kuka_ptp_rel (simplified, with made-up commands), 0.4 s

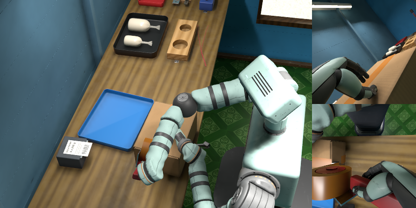R joints 86 -1 -78 69 110 -136 -1, 442 52 265, 64 -68 -36, -30 21 -93, 15, tips 20 28 104, 17 59 106, 3 52 104. L joints 24 -2 -59 88 -15 -39 65, 386 -205 164, 36 -51 -78, -67 44 -60, 21, tips 19 -22 103, 18 -56 105, 3 -55 106. Torso joints 338. Base. Camera 68 881 1585, 23 -64 -73, -96 -29 -5

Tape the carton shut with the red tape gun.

R: PTP_REL {A1 -0.04, A2 -0.17, A3 0.02, A4 -0.37, A5 -0.05, A6 -0.04, A7 -0.35}
R: GRIP(0.5)
R: SET_thumb({thumb_x -1.0, thumb_y 0.0, thumb_z -0.2})
L: PTP_REL {A1 0.04, A2 0.05, A3 0.02, A4 -0.01, A5 0.06, A6 0.04, A7 0.01}
L: GRIP(40.6)
L: SET_thumb({thumb_x -5.0, thumb_y -6.2, thumb_z -0.2})
